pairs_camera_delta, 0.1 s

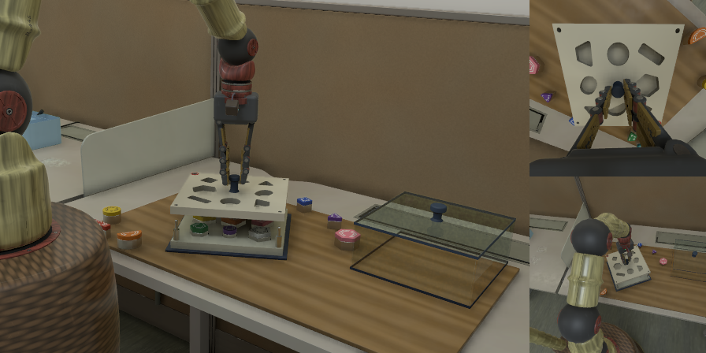R -66 -5 1358, -4 95 31, -100 -4 1, 24. Base. Camera 564, 4 -95 -31

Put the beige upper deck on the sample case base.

position x=+0 y=+1 z=+2 rotation rx=+0.4 ry=+0.1 rz=+0.1 grip=-10 | base forward=+0 left=+0 turn_left=+0.0
